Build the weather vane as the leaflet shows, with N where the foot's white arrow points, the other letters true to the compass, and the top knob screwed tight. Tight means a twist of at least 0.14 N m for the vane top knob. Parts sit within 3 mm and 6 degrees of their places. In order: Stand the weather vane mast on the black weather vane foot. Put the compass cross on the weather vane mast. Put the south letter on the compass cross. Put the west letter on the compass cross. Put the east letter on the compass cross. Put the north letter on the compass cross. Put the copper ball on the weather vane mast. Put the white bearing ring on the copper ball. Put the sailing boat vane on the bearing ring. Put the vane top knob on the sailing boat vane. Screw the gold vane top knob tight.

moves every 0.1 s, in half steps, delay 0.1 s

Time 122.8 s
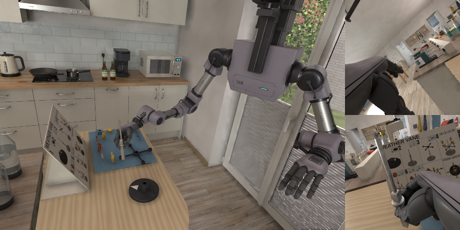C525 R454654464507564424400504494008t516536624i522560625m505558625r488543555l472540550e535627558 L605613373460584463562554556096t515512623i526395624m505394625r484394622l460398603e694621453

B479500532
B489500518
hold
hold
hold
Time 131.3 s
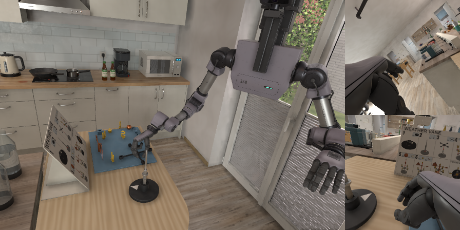C525 R469673483508591459407492464018t515531624i522565625m505564625r489540566l473538559e542625574 L618613377463584460558554560096t515512623i526395624m505394625r484394622l460398603e701621463

R456508606543466520500
R458512606540466523500t500498500m500501500
R462518597534468523500
R468526578527476518500
R482534543516486512500
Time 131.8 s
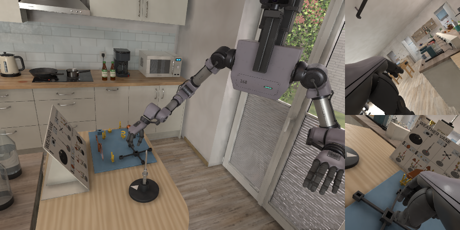C525 R458677510496600492423492437020t515530624i522564625m505564625r489540566l473538560e530612590 L618613377463584460558554560096t515512623i526395624m505394625r484394622l460398603e701621463

R495534515
R501522501
hold
hold
hold
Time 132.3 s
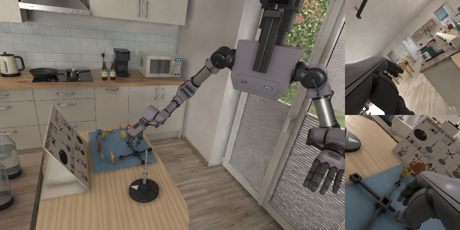C525 R458682512494600495424492435020t515530624i522564625m505564625r489540566l473538560e532614588 L618613377463584460558554560096t515512623i526395624m505394625r484394622l460398603e701621463

R500514500
R499526501
R500534500
R500530500
R500518500
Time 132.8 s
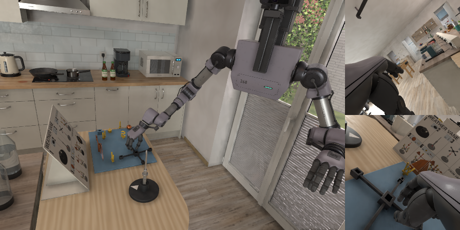C525 R458688512494600495424492435020t515530624i522564625m505564625r489540566l473538560e534617585 L618613377463584460558554560096t515512623i526395624m505394625r484394622l460398603e701621463

hold
R500500500
Rt500501500i500499500m500498500
Rt500504500i500496500m500495500
hold
Rt500504500i500496500m500495500
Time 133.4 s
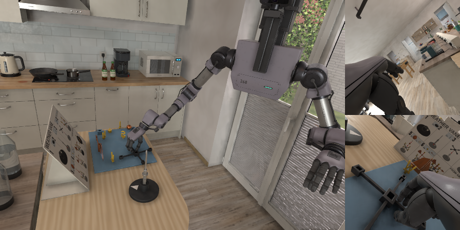C525 R458689512494600495424492435015t515532624i522562625m505561625r489540566l473538560e534618584 L618613377463584460558554560096t515512623i526395624m505394625r484394622l460398603e701621463

Rt500504500i500496500m500495500
Ri500496500m500495500
Rt500504500i500495500m500495500
Rt500504500i500495500m500495500
Rt500502500m500496500
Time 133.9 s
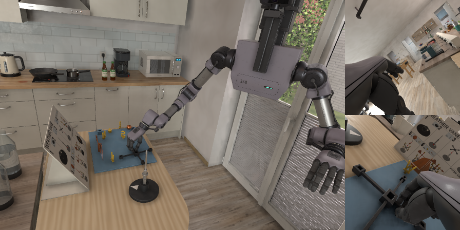C525 R458689512494600495424492435005t515536624i521557625m505555625r489540566l473538560e534618584 L618613377463584460558554560096t515512623i526395624m505394625r484394622l460398603e701621463

Rt501510496i500495498m500495497r500500499l500500499
Rt502522491i499490495m500491494r500500497l500500497
Rt504530485i499486493m500487491
R500496500r500500497
R500484500i499485494r500500497l500500498
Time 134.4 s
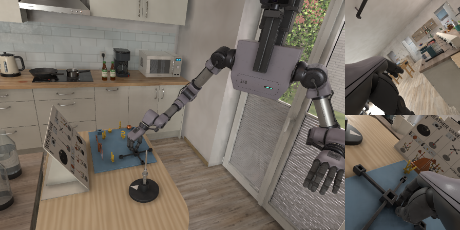C525 R458689512494600495424492435000t515539623i521555625m505552625r489540563l473538557e534617584 L618613377463584460558554560096t515512623i526395624m505394625r484394622l460398603e701621463

R500472500t503528487m500486492l500500498
R499460501t503527487r500500497l500500498
R500452500i499484493r500501497l500500498
R499454499
R500466500m500486493r500501498l500501498
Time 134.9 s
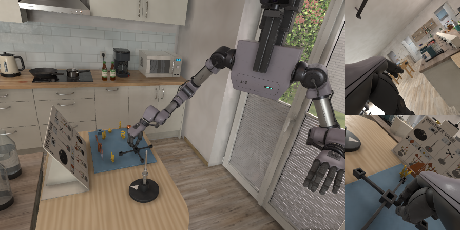C525 R458680512494600495424492435000t515539623i521555625m505553625r489540559l473538554e530612590 L618613377463584460558554560096t515512623i526395624m505394625r484394622l460398603e701621463

R500482500
R500494500
Rm500486492r500501499l500501498
hold
R500498497500498500500
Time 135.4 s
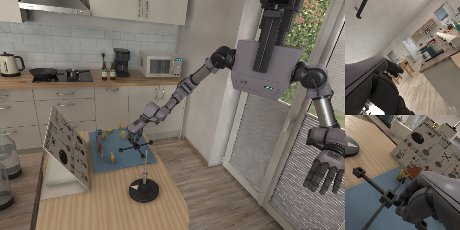C525 R458677512494600495424492435000t515539623i521555625m505552625r488542557l472539552e529610592 L618613377463584460558554560096t515512623i526395624m505394625r484394622l460398603e701621463

R504486480500492500500
R509470459499484499500
R513452434497476500500
R518436413497468500500
R523426398496462498500
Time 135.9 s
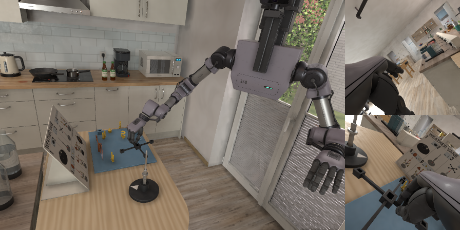C525 R461667499495600493436491424000t515539623i521555625m505552625r488542556l472539551e526611587 L618613377463584460558554560096t515512623i526395624m505394625r484394622l460398603e701621463

R525424394497460497500
R523422392497458497500
R523422392496460498500
R522422391496460498500
R523422389497460497500
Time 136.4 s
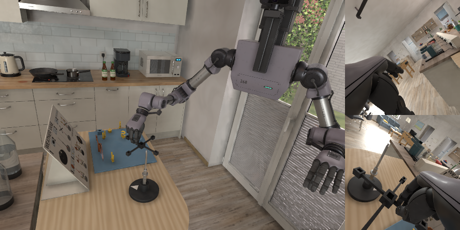C525 R467647471500599489468489406000t515539623i521555625m505552625r488542556l472539551e520617564 L618613377463584460558554560096t515512623i526395624m505394625r484394622l460398603e701621463

R523422392496458496500
R523424395497460497500
R520430400497462497500
R520442406499466496500
R513476437500478497500
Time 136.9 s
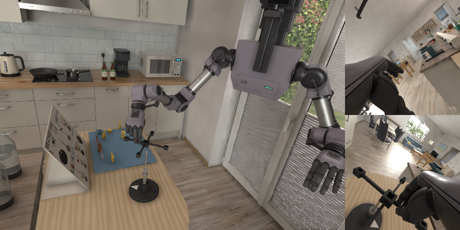C525 R473630446506599488500488401000t515539623i521555625m505552625r488542556l472539551e517617536 L618613377463584460558554560096t515512623i526395624m505394625r484394622l460398603e701621463

R507512472499490499500
R503522494
hold
R499500499
hold
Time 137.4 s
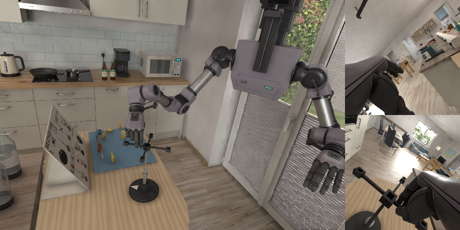C525 R474631439508599488507487401000t515539623i521555625m505552625r488542556l472539551e518614524 L618613377463584460558554560096t515512623i526395624m505394625r484394622l460398603e701621463

R500502500
R500514500
R499530501
R500546500
R500552500
R500558500
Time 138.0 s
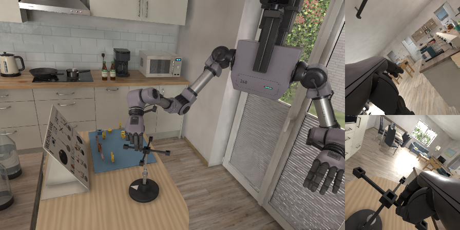C525 R474638439508599488507487401000t515539623i521555625m505552625r488542556l472539551e520616525 L618613377463584460558554560096t515512623i526395624m505394625r484394622l460398603e701621463

R500556500
R500556500
R500554500
R500550500
R500542500
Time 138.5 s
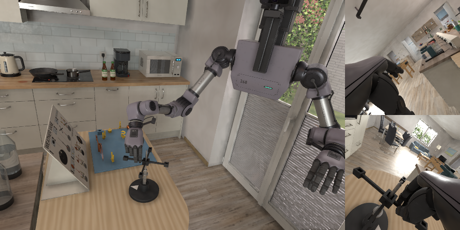C525 R474653440508599488507487401000t515539623i521555625m505552625r488542556l472539551e523618525 L618613377463584460558554560096t515512623i526395624m505394625r484394622l460398603e701621463

R500526500
hold
hold
Rt503526488i499483492r500501499l500501500
R500500500
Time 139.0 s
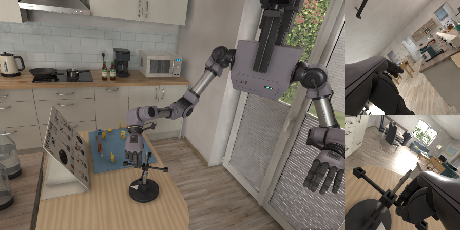C525 R474658439508599488507487401000t515539623i521555625m505552625r488542556l472540551e524619525 L618613377463584460558554560096t515512623i526395624m505394625r484394622l460398603e701621463

R499504501
R500506503500502500500
R500508503
R500508500
R500508497
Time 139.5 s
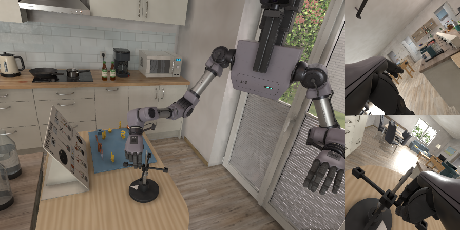C525 R474660440508599488506487401000t515539624i521555625m505552625r488543556l472540551e524619526 L618613377463584460558554560096t515512623i526395624m505394625r484394622l460398603e701621463

R499508499
R500510500
R500508500
R500504500
hold
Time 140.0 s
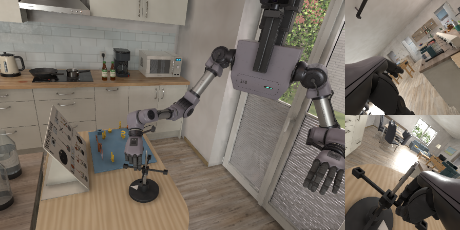C525 R474662440508599488506487401000t515539624i521555625m505552625r488543556l472540551e525619525 L618613377463584460558554560096t515512623i526395624m505394625r484394622l460398603e701621463

hold
R500510500
R500518500t502521492i499488495m500490495
R500516500500498500500t501507498i500496499m500496499
R499506499500496500500t500499500i500501500m500501500
R499502499500496500500
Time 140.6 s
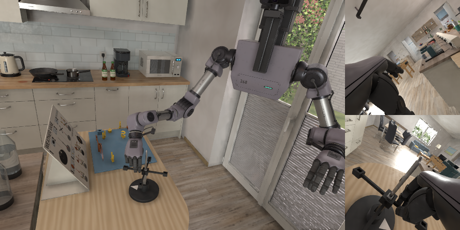C525 R474665440508599488507487401001t515538624i521555625m505553626r488543556l472540551e525619525 L618613377463584460558554560096t515512623i526395624m505394625r484394622l460398603e701621463

Ri500501499m500501499
Rt500500499i500501500m500501500
Rt500498500i500503500m500503500
Rt500495500i500505500m500508500r500499503l500499502
Rt500495500i500504500m500507500r500499505l500499504
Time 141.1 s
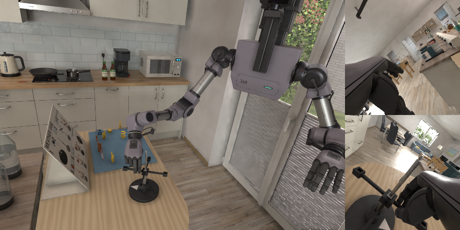C525 R474665440508599488508487401009t515534624i522559625m505557625r488543556l472540552e524619524 L618613377463584460558554560096t515512623i526395624m505394625r484394622l460398603e701621463

R500494500t500497500m500504500r500499505l500499504
R500476503t500500501r500499505l500499505
R494460514t500498501i500503500m500503500r500499505l500499504
R482460543501502501500r500499504l500499504
R471468575501504501500t500498500r500499503l500499502
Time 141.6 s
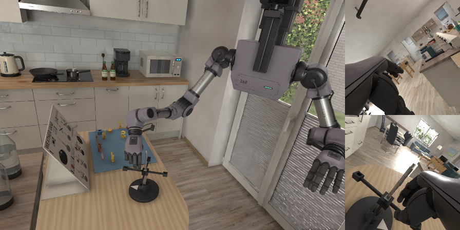C525 R472658443507599488508487401018t515531625i522564625m505564625r489541564l473538558e522619529 L618613377463584460558554560096t515512623i526395624m505394625r484394622l460398603e701621463

R463490599501506501500
R458506614501508501500
R458514617500508500500
R456514618501506501500
R456512618501506501500
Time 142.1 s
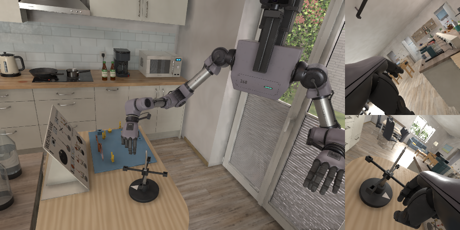C525 R462659472505599489502489401020t515529625i522564625m505564625r489540566l473538559e514613559 L618613377463584461558554560096t515512623i526395624m505394625r484394622l460398603e701621463

R456514621501508501500
R458514617501508501500
R458514617501508501500
R456512618501506501500
R455514620501506501500
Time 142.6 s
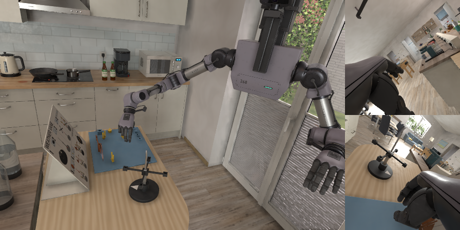C525 R450662504502599490495490401020t515529625i522564625m505564625r489540566l473538559e506593585 L618613377463584461558554560096t515512623i526395624m505394625r484394622l460398603e701621463

R458514617501508501500
R459514616501508501500
R458512617504508502500
R458512611504508502500
R463520604501506501500
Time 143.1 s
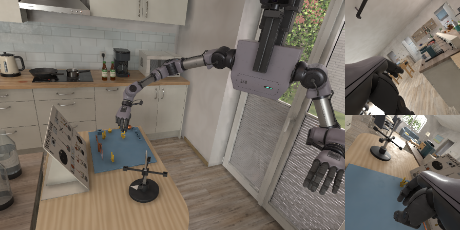C525 R439666534499600492488492401020t515529625i522564625m505564625r489540566l473538559e501577592 L618613377463584460558554560096t515512623i526395624m505394625r484394622l460398603e701621463

R471528586500504500500
R485534546
R495534515503502500500
R500524500
R500508500
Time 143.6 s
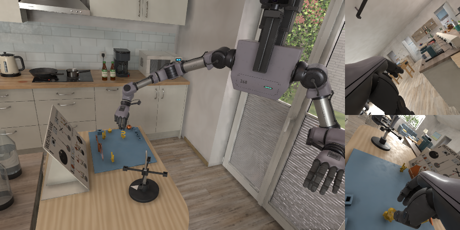C525 R434673546499600492486492401020t515529625i522564625m505564625r489540566l473538559e502584589 L618613377463584460558554560096t515512623i526395624m505394625r484394622l460398603e701621463

hold
hold
R497512500
R494524500
R497534497
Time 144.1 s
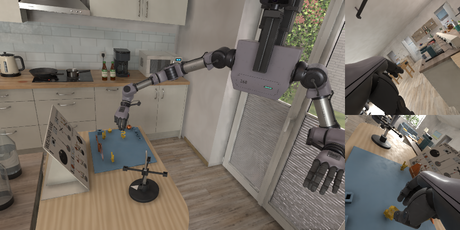C525 R434675547499600493486492401020t515529625i522564625m505564625r489540566l473538559e503588586 L618613377463584460558554560096t515512623i526395624m505394625r484394622l460398603e701621463

R499536499
R500534500499500501500
R500528500
R500516500500500500500
hold
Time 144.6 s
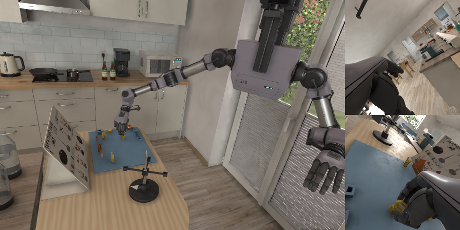C525 R434683546499600492486491401020t515529625i522564625m505564625r489540566l473538559e503594578 L618613377463584460558554560096t515512623i526395624m505394625r484394622l460398603e701621463

R500500500
Rt500503500i500499500m500498500
Rt500506500i500495500m500495500
hold
Rt500505500i500495500m500495500
